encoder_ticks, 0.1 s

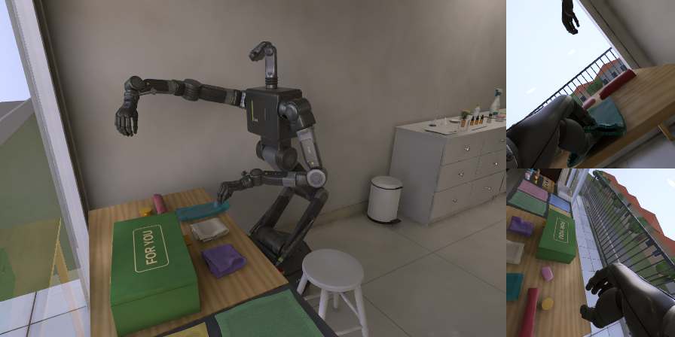R joints 107 10 -110 22 -46 68 141, 694 -133 1103, -1 0 -100, 68 74 -1, 28, tips 15 26 124, 21 68 126, 4 68 125, -13 69 122, -28 71 109. L joints -6 24 -49 110 -60 -43 77, 375 57 743, 59 -11 -80, -79 14 -60, 0, tips 15 -34 124, 22 -49 125, 2 -47 125, -13 -47 122, -27 -49 109. Torso joints 297. Base. Camera 1001 1274 1419, -53 -77 -35, -82 57 -1
3266,2158,795,2298,1529,2822,3649,28,15,26,124,21,68,126,4,68,125,-13,69,122,-28,71,109,1984,2322,1491,3305,1363,1557,2924,0,15,-34,124,22,-49,125,2,-47,125,-13,-47,122,-27,-49,109,297,0,0,2048

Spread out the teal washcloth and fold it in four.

3265,2158,795,2298,1529,2823,3649,28,15,25,124,21,68,126,4,68,125,-13,69,122,-28,71,109,2014,2327,1489,3345,1475,1517,2829,0,18,-66,110,19,-30,116,5,-38,121,-13,-46,122,-28,-49,109,297,0,0,2048
